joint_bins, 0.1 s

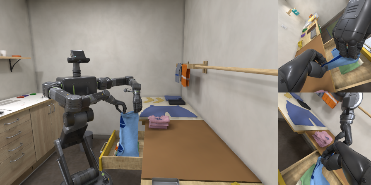R joints 80 -4 -94 108 40 -57 55, 277 253 972, 8 21 -98, 35 91 22, 0, tips 17 44 121, 21 59 126, 4 57 124, -13 53 122, -28 55 110. L joints 66 93 -70 124 96 -47 -13, 360 335 983, 1 -1 -100, -76 65 -2, 0, tips 17 -46 121, 21 -61 125, 4 -58 124, -12 -55 122, -27 -58 109. Torso joints 322. Base. Camera 1378 -587 1390, -71 68 -18, 69 72 -1

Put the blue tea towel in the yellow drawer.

118 128 130 128 120 124 126 0 128 128 128 128 128 128 128 128 128 128 128 128 128 128 128 125 128 125 127 126 135 126 0 128 128 128 128 128 128 128 128 128 128 128 128 128 128 128 128 128 128 128
